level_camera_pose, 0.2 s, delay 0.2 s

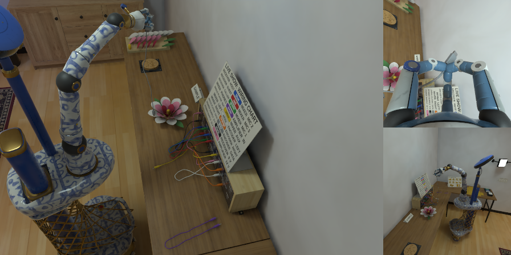R -174 717 1369, 47 37 80, 84 -46 -28, 1, tips 0 -10 133, 5 2 131, -8 6 134. Base. Camera 1430, 4 74 67, 100 -5 0
R456679592547537580584454472001t500500500i500500500m500500500 B500500500

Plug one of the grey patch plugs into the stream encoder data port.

R456679593547537580584454472000t500509494i492496493m511492491 B480456500
